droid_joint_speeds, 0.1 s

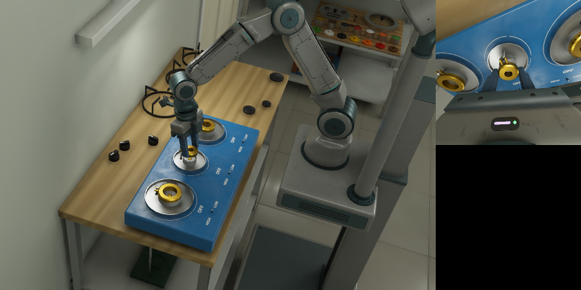R joints 1 32 33 104 -11 57 51, 469 218 126, -20 5 -98, -26 -97 0, 44. Torso joints 538. Base. Camera 143 1412 1246, 15 -74 -66, -95 -29 11

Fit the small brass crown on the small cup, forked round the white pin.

[0.00, 0.00, 0.00, 0.00, 0.00, 0.00, 0.00, 0.69, 0.000, 0.000, 0.000, 0.00]
